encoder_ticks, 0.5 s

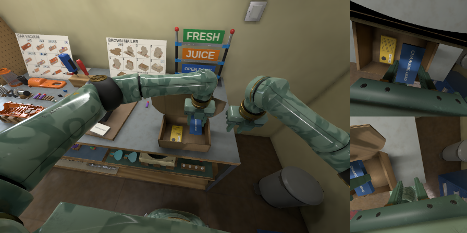R joints 61 38 -53 117 114 -140 116, 457 -184 932, 13 0 -99, 0 -100 0, 30. L joints 88 3 -89 76 114 -107 108, 491 -35 902, -1 0 -100, 3 -100 0, 50. Torso joints 305. Base. Head 8 50. Camera 155 11 1336, 64 9 -77, 14 -99 0
2743,2484,1444,3378,3350,460,3368,30,3046,2087,1038,2914,3348,832,3282,50,305,0,0,2048,2139,2617

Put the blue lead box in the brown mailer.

2743,2484,1444,3379,3350,460,3368,30,2941,2067,1016,2838,3216,924,3198,40,305,0,0,2048,2140,2617
